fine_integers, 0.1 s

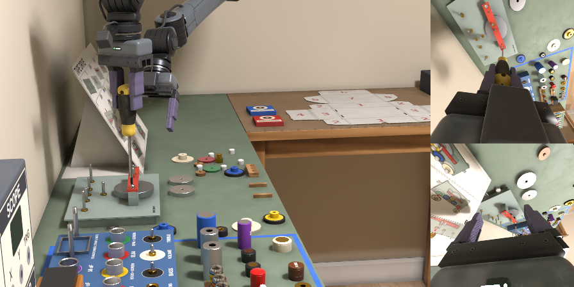R 303 202 127, 16 52 -84, -95 30 1, 90. L 338 447 235, 1 1 -100, -84 54 0, 31. Base. Camera 267 1793 526, -7 -96 -27, -100 8 -2
30276,20191,12727,-15622,21291,4730,9023,33792,44679,23485,-15029,27450,82,3113,0,0,0

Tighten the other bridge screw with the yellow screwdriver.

30257,20200,12705,-15621,21290,4729,9023,33715,44728,23496,-21330,22925,135,37,-5,-1,0
